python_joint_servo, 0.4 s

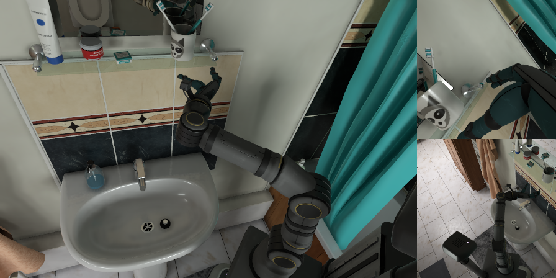R joints -9 0 -1 82 93 -80 -10, 487 -148 1414, 82 -57 -3, -57 -82 0, 81, tips 13 -10 103, 18 89 104, 3 90 105. Torso joints 546. Camera 209 435 1833, 23 -65 -72, -88 -46 13
arm.servo_j([-0.161, 0.001, -0.024, 1.425, 1.625, -1.399, -0.173])
arm.gripper.move(0.081)
arm.move_thumb(0.013, -0.010, 0.103)
arm.move_index(0.018, 0.089, 0.104)
arm.move_middle(0.003, 0.090, 0.105)
torso.move(0.546)

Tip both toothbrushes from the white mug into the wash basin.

arm.servo_j([-0.164, -0.005, -0.027, 1.452, 1.622, -1.397, -0.152])
torso.move(0.588)
